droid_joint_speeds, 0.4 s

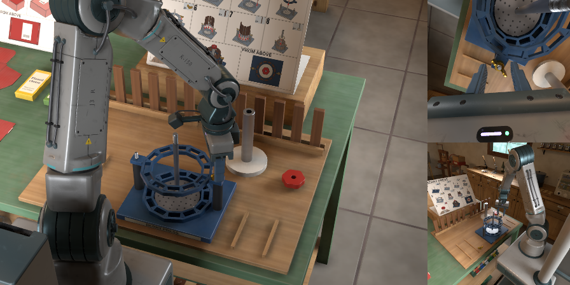R joints -17 23 -43 128 26 38 15, 419 -131 157, 0 0 -100, 86 51 0, 40. Torso joints 546. Base. Camera -614 -482 1186, 71 25 -66, 33 -94 1

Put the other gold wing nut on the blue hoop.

[-0.27, -0.58, 0.10, 0.43, -0.62, -0.09, -0.53, 0.64, 0.000, 0.000, 0.000, 0.000]
